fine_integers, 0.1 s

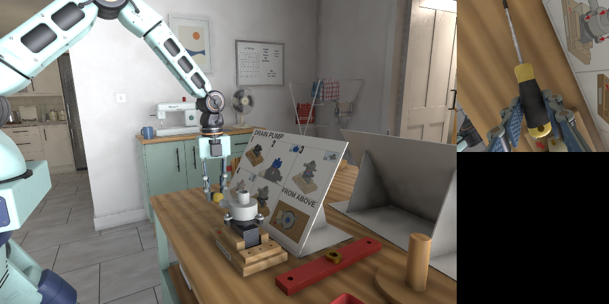R 543 51 92, 0 0 -100, 99 -15 0, 32. Base. Camera 287 -657 374, 39 90 -20, 91 -40 -4
54317,5089,9231,-23798,-20470,4,3202,0,0,0

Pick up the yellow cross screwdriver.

54171,6022,12731,-24584,-22491,3635,0,-5,6,-1
